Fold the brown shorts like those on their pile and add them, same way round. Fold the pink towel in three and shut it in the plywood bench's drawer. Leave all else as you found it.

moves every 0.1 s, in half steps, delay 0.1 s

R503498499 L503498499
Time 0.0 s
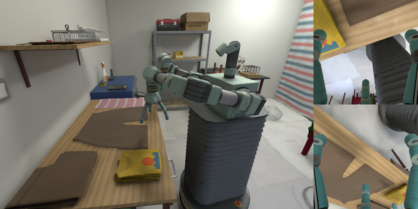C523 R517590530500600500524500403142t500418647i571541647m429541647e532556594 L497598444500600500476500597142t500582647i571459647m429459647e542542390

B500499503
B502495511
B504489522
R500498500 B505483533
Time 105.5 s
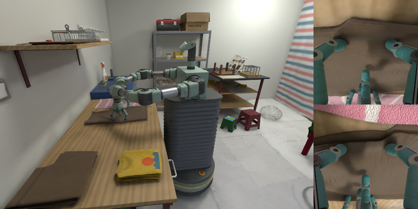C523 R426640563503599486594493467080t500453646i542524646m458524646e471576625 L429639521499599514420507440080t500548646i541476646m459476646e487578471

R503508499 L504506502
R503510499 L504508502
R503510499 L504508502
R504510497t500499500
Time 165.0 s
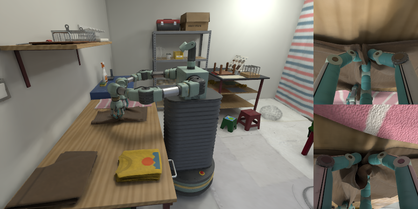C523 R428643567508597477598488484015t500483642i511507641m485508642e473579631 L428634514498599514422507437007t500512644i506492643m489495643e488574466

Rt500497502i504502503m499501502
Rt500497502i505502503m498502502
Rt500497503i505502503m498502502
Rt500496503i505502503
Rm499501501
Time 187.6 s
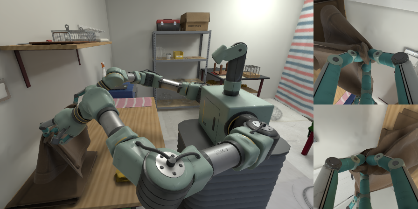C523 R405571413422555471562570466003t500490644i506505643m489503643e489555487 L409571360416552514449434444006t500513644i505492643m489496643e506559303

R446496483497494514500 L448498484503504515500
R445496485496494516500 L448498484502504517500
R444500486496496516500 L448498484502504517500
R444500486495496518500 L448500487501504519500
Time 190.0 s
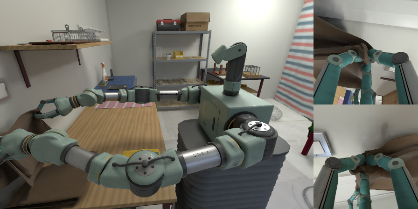C523 R365575407410520461535587465003t500490644i506505642m489503643e483571460 L370575354405516525473419447006t500513644i505493642m489496643e495575323

hold
hold
hold
hold
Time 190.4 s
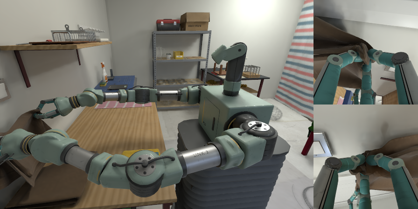C523 R365575407410520461535587465003t500490644i506505642m489503643e483571460 L370575354405516525473419447006t500513644i505493642m489496643e495575323

hold
hold
hold
hold
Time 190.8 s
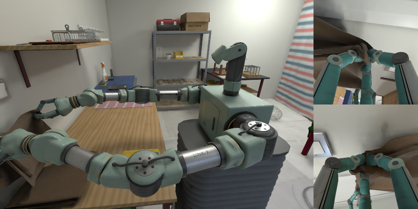C523 R365575407410520461535587465003t500490644i506505642m489503643e483571460 L370575354405516525473419447006t500513644i505493642m489496643e495575323

hold
hold
hold
hold
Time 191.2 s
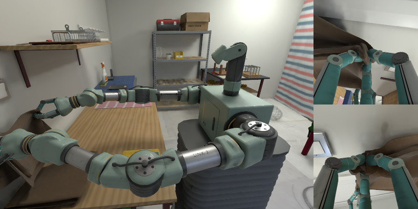C523 R365575407410520461535587465003t500490644i506505642m489503643e483571460 L370575354405516525473419447006t500513644i505493642m489496643e495575323

hold
hold
hold
hold
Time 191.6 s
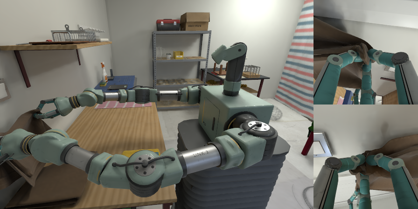C523 R365575407410520461535587465003t500490644i506505642m489503643e483571460 L370575354405516525473419447006t500513644i505493642m489496643e495575323

hold
hold
hold
hold
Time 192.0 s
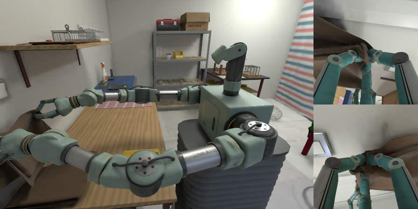C523 R365575407410520461535587465003t500490644i506505642m489503643e483571460 L370575354405516525473419447006t500513644i505493642m489496643e495575323

hold
hold
hold
hold
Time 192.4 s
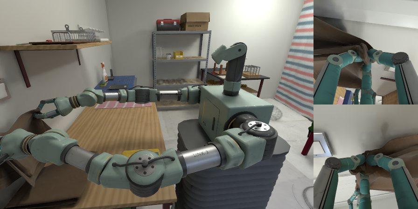C523 R365575407410520461535587465003t500490644i506505642m489503643e483571460 L370575354405516525473419447006t500513644i505493642m489496643e495575323

hold
hold
hold
hold
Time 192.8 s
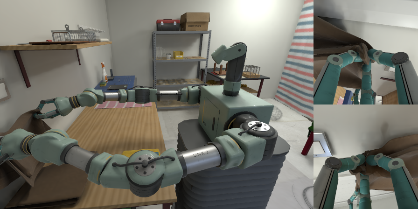C523 R365575407410520461535587465003t500490644i506505642m489503643e483571460 L370575354405516525473419447006t500513644i505493642m489496643e495575323

hold
hold
hold
hold
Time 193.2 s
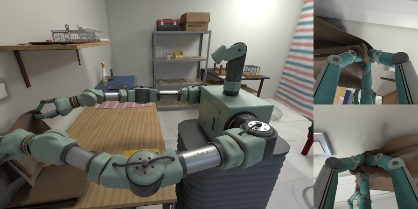C523 R365575407410520461535587465003t500490644i506505642m489503643e483571460 L370575354405516525473419447006t500513644i505493642m489496643e495575323

hold
hold
hold
hold
